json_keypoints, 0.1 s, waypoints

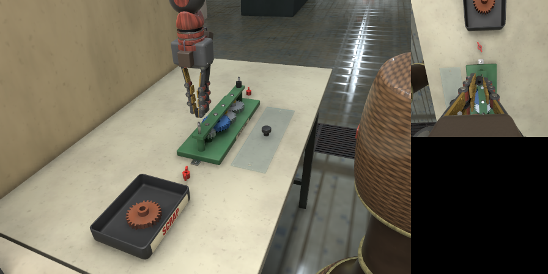R 567 219 167, -1 1 -100, 98 18 0, 18. Base. Camera 83 808 571, 52 -65 -55, -81 -58 -8
{"arm": {"points": [567.9, 218.5, 286.8, 548.6, 215.9, 166.9, 585.7, 222.7, 166.7]}, "base": [0.0, 0.0, 0.000]}

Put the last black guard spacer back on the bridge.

{"arm": {"points": [575.5, 212.0, 268.5, 561.7, 208.3, 148.4, 591.5, 213.9, 148.7]}, "base": [-0.3, 0.1, 0.000]}
